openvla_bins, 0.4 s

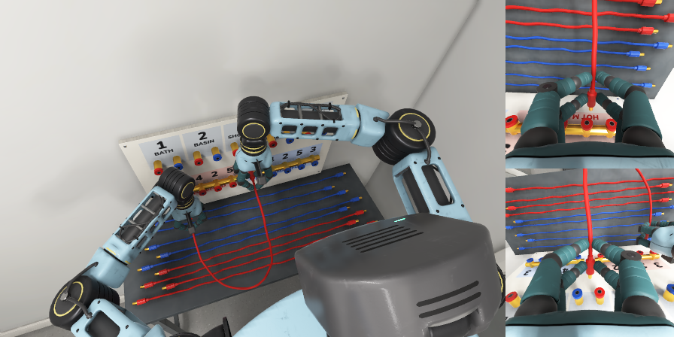R 2 29 762, 0 58 81, -97 19 -13, 2, tips 19 -8 132, 19 11 132, -19 12 131, -19 -11 131. L -188 161 893, -1 56 83, -94 28 -20, 2, tips 19 14 130, 19 -4 126, -19 -9 128, -19 15 130. Base. Camera 970, 1 -58 -82

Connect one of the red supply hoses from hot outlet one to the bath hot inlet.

127 124 129 128 126 126 0 128 128 128 128 128 128 128 128 128 128 128 128 126 120 136 132 126 129 0 128 128 128 128 128 128 128 128 128 128 128 128 128 128 128
